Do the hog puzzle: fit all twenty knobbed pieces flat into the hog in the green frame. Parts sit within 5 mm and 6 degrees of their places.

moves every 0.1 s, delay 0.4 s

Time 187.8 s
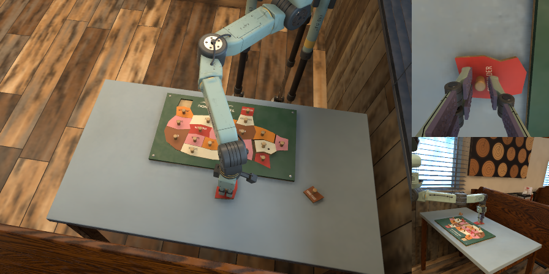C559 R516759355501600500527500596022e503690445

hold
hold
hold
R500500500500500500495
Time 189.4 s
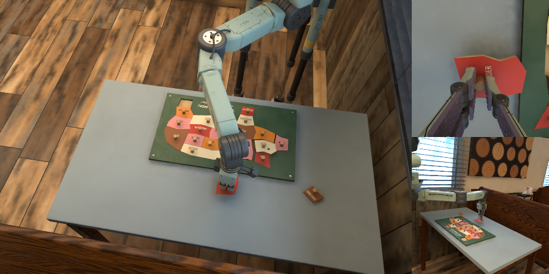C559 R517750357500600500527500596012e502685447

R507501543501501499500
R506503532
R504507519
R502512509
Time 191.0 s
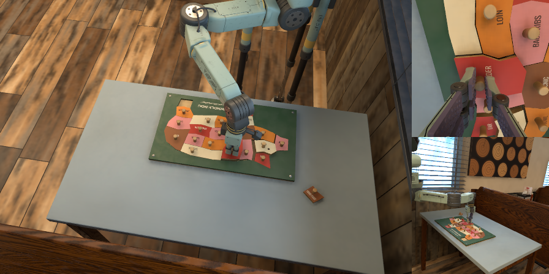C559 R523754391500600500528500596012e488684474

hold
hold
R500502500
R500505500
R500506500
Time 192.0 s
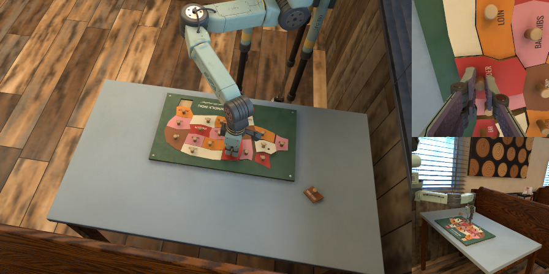C559 R522756391500600500528500596012e488685474

hold
hold
R501496500
R501492500
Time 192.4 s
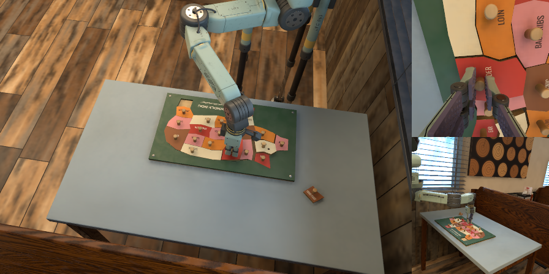C559 R522756391500600500528500596012e488685474

hold
R500498500
hold
hold
R500497499
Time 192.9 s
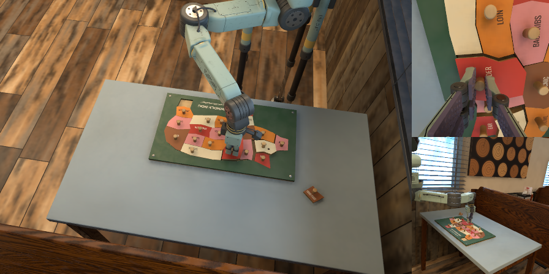C559 R523753391500600500528500596012e488684474

R499495497
R498495487500500502500
R496496476501499503500
R494498462501499503500
R492499452500500503500
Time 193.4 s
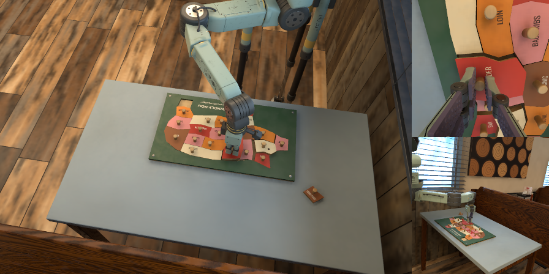C559 R523753391500600500528500596012e488684474

R492500447500500504500
R493500448499500504500
R494500457499500504500
R495501468499500504500
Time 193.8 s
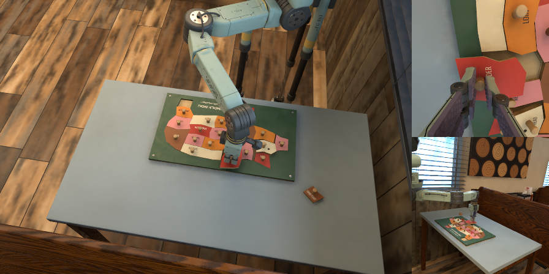C559 R520751376497600502528499596012e494683460

R497505482499499504500
R498509491499499504500
R499513497
R500515499
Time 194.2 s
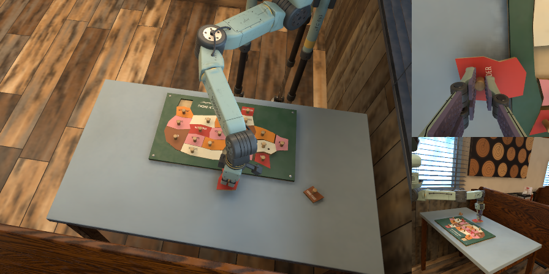C559 R517752358492600502528500596012e504684444

R500510500
R500503500
hold
hold
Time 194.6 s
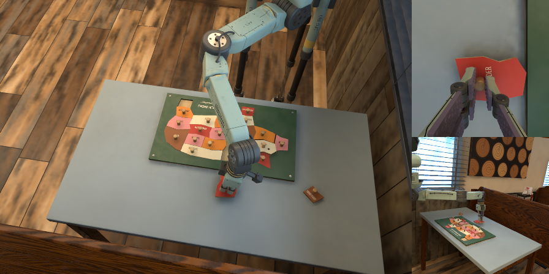C559 R517756355488599502527502596012e505685442

hold
R500502500
R500505500
R500506500
R500505500
R500500500
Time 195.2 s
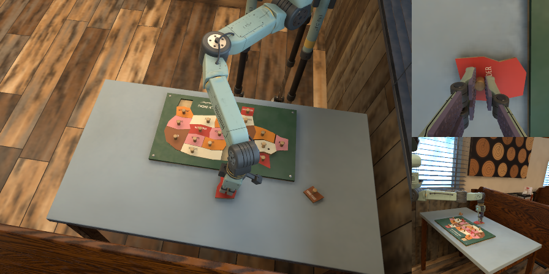C559 R517757355488599501527502596012e505686442

hold
hold
hold
hold
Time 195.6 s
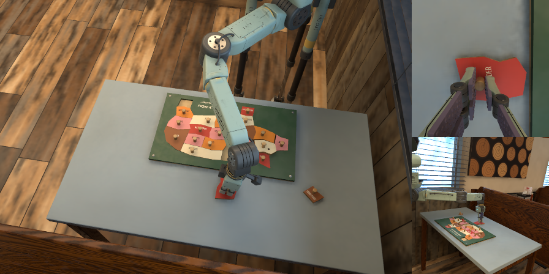C559 R517759355488599501527502596012e505687442

hold
R500500500500500500516
hold
hold
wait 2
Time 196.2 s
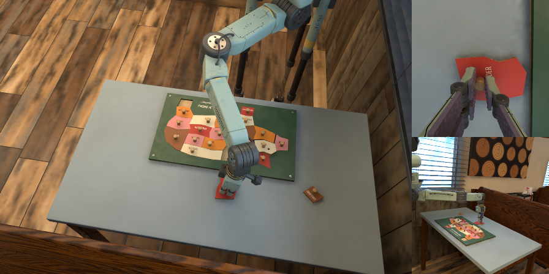C559 R517759355488599501527502596013e505687442

hold
R500500500500500496500
R499500500500500493495
R498500500499501492500
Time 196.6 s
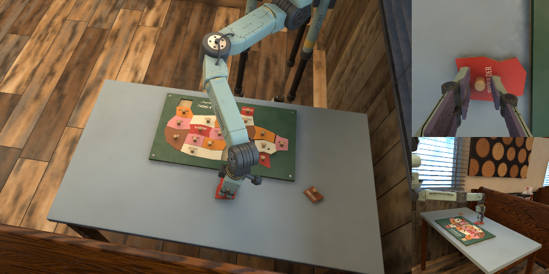C559 R517759355488599501527502596028e505687442

R500500500499500493500
R500500500499500496500
hold
R500500500500500499500
